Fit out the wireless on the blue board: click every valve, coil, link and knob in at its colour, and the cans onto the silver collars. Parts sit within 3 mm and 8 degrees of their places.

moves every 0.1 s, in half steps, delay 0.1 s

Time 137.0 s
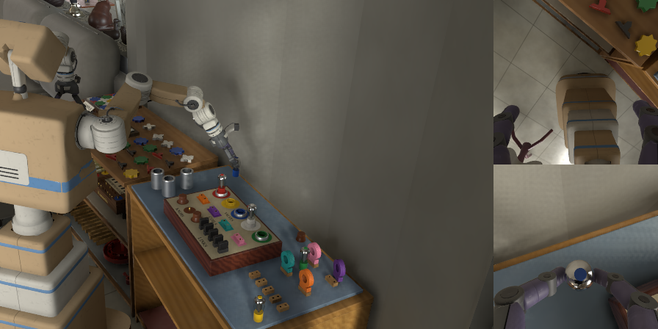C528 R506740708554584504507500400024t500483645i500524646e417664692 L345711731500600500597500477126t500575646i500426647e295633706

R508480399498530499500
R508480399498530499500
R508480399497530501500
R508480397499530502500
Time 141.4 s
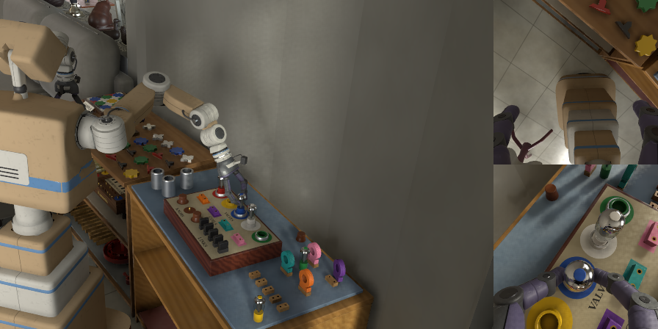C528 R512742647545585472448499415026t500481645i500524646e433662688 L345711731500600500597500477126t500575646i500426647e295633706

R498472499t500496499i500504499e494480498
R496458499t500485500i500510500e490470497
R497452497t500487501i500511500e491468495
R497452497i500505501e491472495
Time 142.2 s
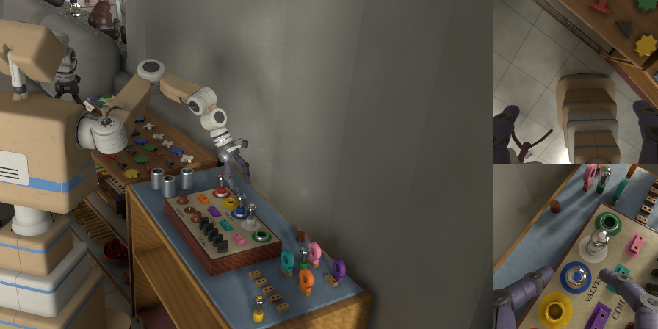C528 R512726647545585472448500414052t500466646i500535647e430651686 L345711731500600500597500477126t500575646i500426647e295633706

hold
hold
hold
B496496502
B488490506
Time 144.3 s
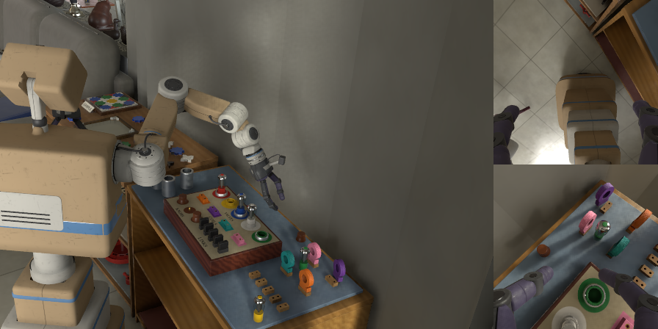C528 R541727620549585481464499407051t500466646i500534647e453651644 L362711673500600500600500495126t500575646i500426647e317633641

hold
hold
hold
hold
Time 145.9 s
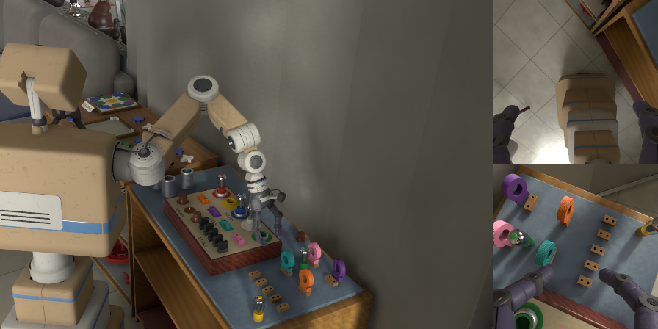C528 R534734579529593476435500424051t500466646i500534647e480646632 L362711673500600500600500495126t500575646i500426647e317633641

R484518402508524507500
R485518405508522507500
R485520405508522507500
R484520406508522507500
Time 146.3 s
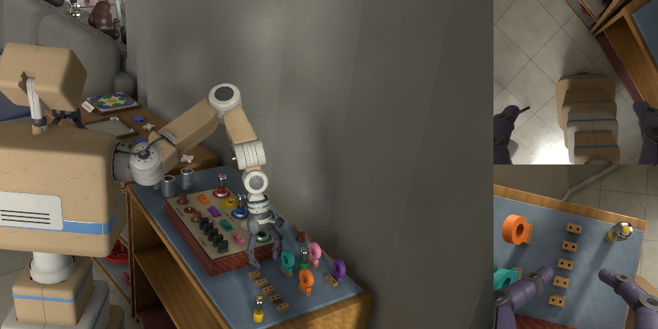C528 R530740558519596478423500436051t500466646i500534647e497647617 L362711673500600500600500495126t500575646i500426647e317633641

R484520408509522505500
R486520422507518504500
R489518442505514504500
R494508467502508501500
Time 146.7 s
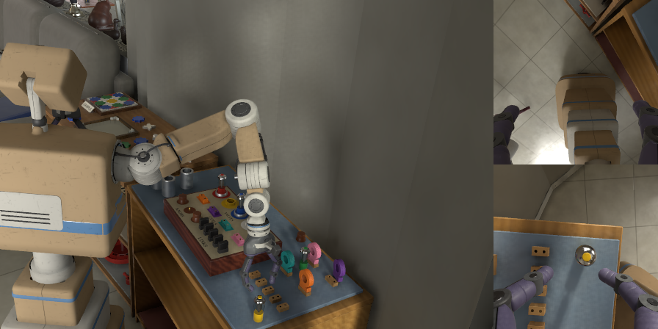C528 R527745539511598481414500449051t500466646i500534647e509651599 L362711673500600500600500495126t500575646i500426647e317633641

R497500489
hold
hold
R498518499t500505500i500495500
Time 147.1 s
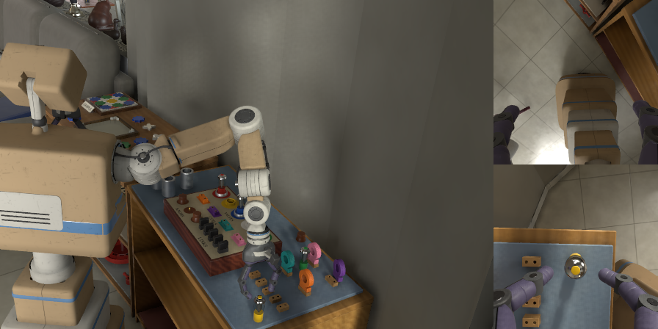C528 R526746536510598482412500452051t500466646i500534647e511653595 L362711674500600500600500495126t500575646i500426647e317633641

R498540499
R498542499t500505500i500495500
R498532499t500505500i500495500
R498518499t500505500i500495500
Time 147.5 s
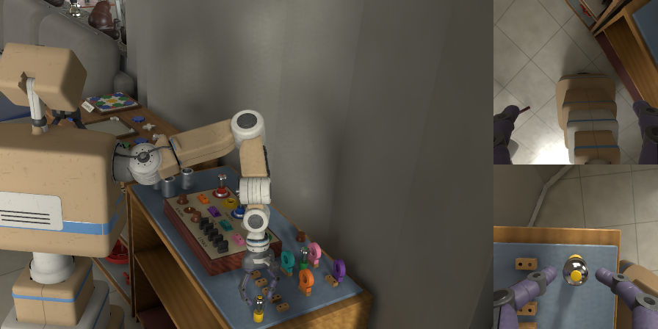C528 R526753536510598482412500452043t500471646i500530647e512656593 L362711673500600500600500495126t500575646i500426647e317633641

R497508497t500505500i500495500
Rt500505500i500495500
R498498499t500505500i500495500
Rt500505500i500495500
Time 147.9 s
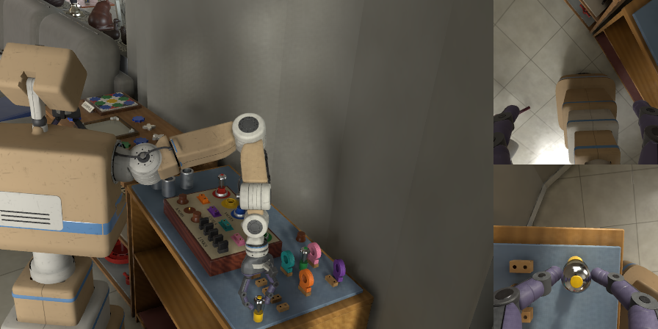C528 R526756535510598482412500452031t500477646i500524647e513657592 L362711673500600500600500495126t500575646i500426647e317633641

Rt500505498i500491497
Rt500516493i500474489
R499498497t500527487i500460479
R499494497t500529485i500458476
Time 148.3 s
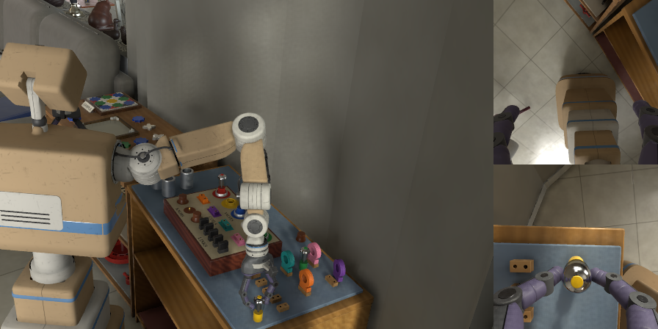C528 R526756536510598482412500452026t500479645i500522646e513657592 L362711673500600500600500495126t500575646i500426647e317633641

R498478499500502500500t500529485i500458476e494484504
R496460505
R492448531500506500500
R485442558500508500500
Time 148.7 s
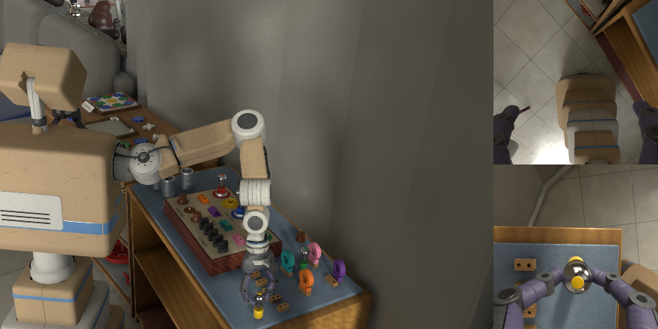C528 R526752536510598482412500453024t500480645i500521646e512654594 L362711673500600500600500495126t500575646i500426647e317633641

R482446582500510500500
R480456594502512501500
R479464596501512503500
R479468598501510503500
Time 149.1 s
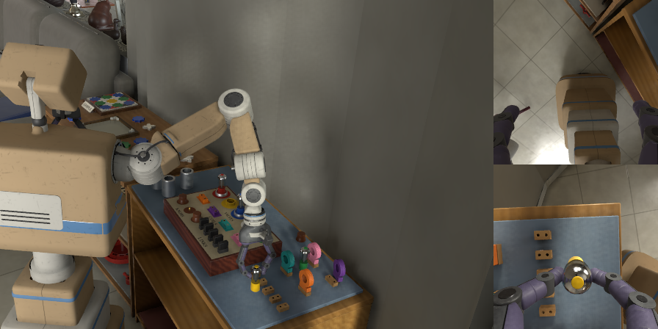C528 R523742553509598481409501459024t500480645i500521646e501645610 L362711674500600500600500495126t500575646i500426647e317633641

R477468602500510500500
R478468600500512500500
R480468601501512503500
R480468601502510501500
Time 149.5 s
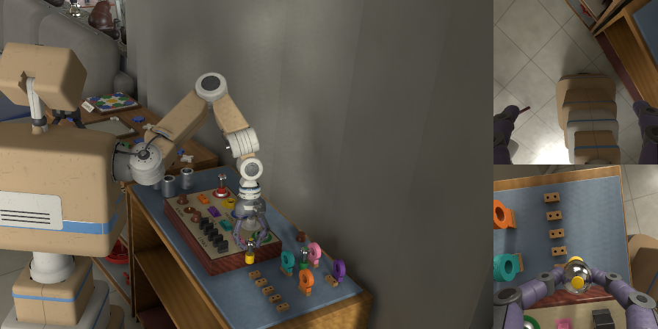C528 R519735576507598480405500467024t500480645i500521646e482640627 L362711674500600500600500495126t500575646i500426647e317633641

R480466601502510501500e418480526
R480466601502512501500e428480514
R480468601502512501500e438484509
R479468603502512501500
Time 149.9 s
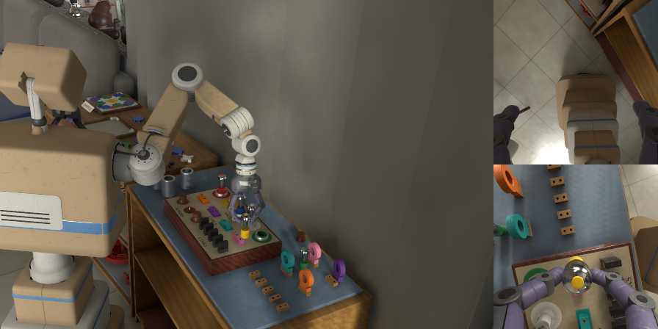C528 R514728601505598479403500476024t500480645i500521646e461636634 L362711673500600500600500495126t500575646i500426647e317633641

R479468598502512501500
R479466603502512501500
R480468601502510501500
R479470603502510501500
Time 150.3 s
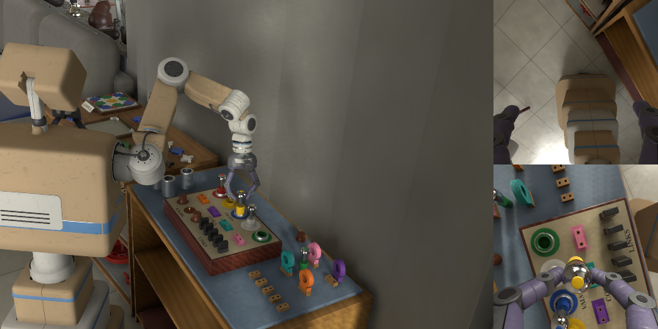C528 R511722621503598479401500484024t500480645i500521646e454633634 L362711673500600500600500495126t500575646i500426647e317633641

R477476602502512501500
R479484603502512501500
R479504603502512501500
R480526594502512501500
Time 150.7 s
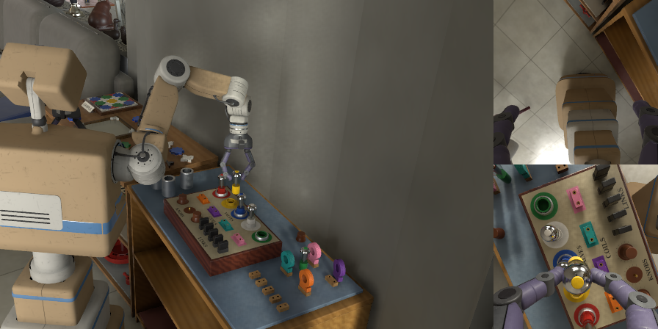C528 R506717647502598479400500492024t500480645i500521646e457633633 L362711673500600500600500495126t500575646i500426647e317633641

R485552571502512501500
R490570549504510499500
R494568525504508499500
R496550505502506501500
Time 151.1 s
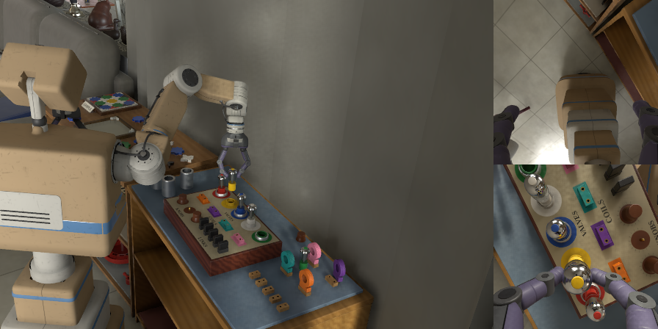C528 R503728661500598479400500499024t500480645i500521646e462639636 L362711674500600500600500495126t500575646i500426647e317633641

R499528497502504501500
hold
hold
hold
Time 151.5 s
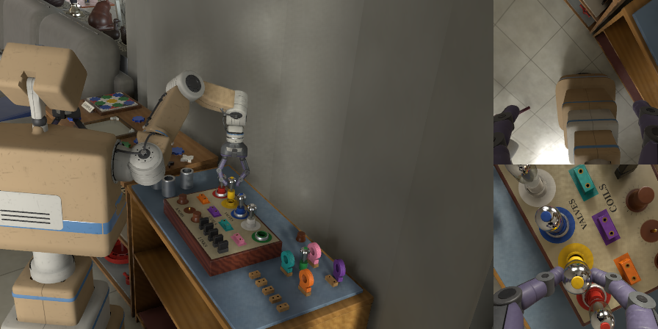C528 R503735662499598480400500502024t500480645i500521646e464644638 L362711673500600500600500495126t500575646i500426647e317633641

hold
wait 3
R497496495
hold
hold
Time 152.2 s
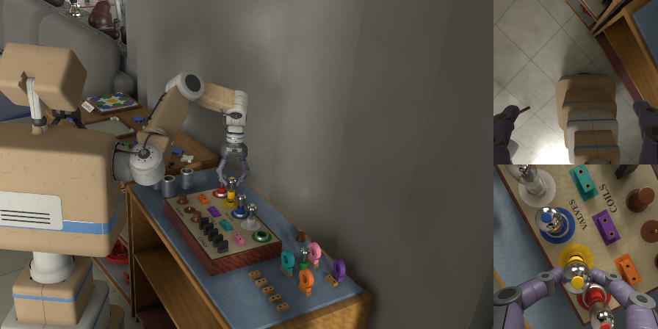C528 R503735662499598480400500502024t500480645i500521646e463643638 L362711673500600500600500495126t500575646i500426647e317633641

hold
R498506499
R498516499
R499522497
R497522497
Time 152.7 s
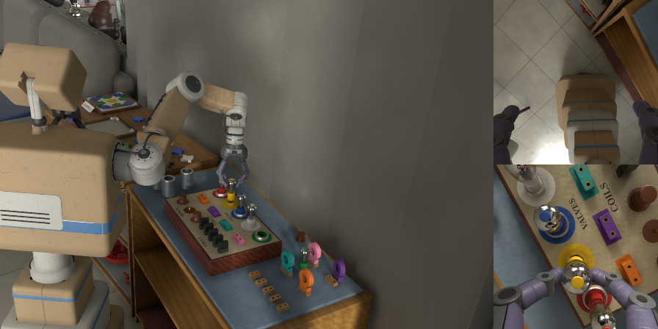C528 R503738662499598480400500502024t500480645i500521646e464646639 L362711673500600500600500495126t500575646i500426647e317633641

R497524497
R497524497
R497522497
R497528495
